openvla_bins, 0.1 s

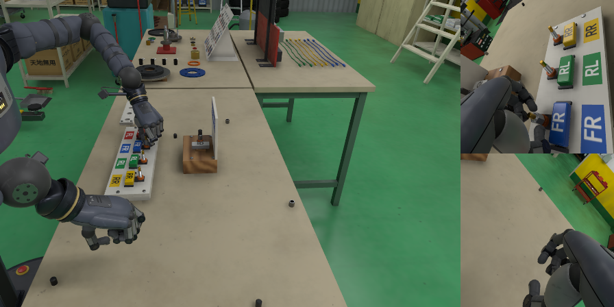R -213 169 660, 2 84 55, 88 -28 39, 15, tips 17 26 106, 17 68 108, 7 44 74, -10 40 66, -21 39 59. L -273 -31 1142, 0 87 49, -63 -38 67, 12, tips 17 -28 107, 18 -65 108, 6 -43 74, -10 -41 66, -22 -39 59. Base. Camera 621, 3 -85 -52

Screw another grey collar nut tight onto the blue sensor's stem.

128 128 128 128 128 128 38 128 128 128 128 128 128 128 128 128 128 128 128 128 128 128 128 128 128 129 110 117 31 128 128 128 128 128 128 128 128 128 128 129 128 128 128 128 128 128 128
